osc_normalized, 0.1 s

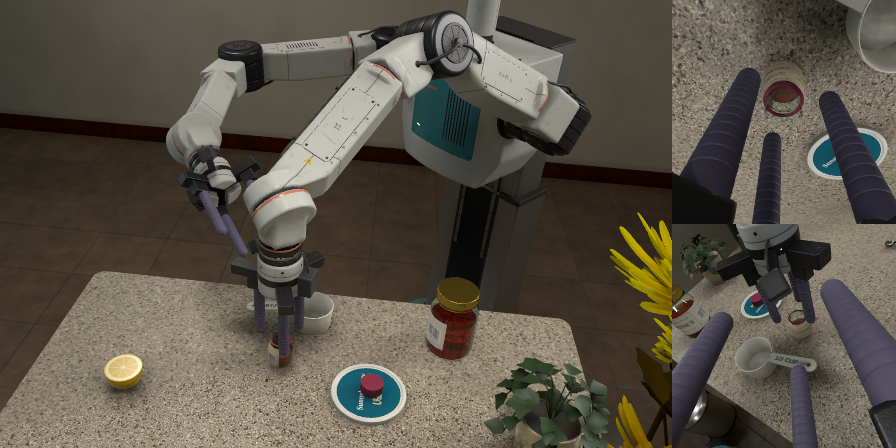R 722 102 172, 15 95 -27, 88 0 48, 81. L 746 243 66, 0 0 -100, -100 -3 0, 56. Camera 1181 870 791, -54 -63 -56, -78 63 5

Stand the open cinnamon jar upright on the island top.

[0.000, 0.000, 0.000, 0.000, 0.000, 0.000, -0.39, 0.001, 0.000, 0.056, 0.000, 0.000, 0.000, 0.03]
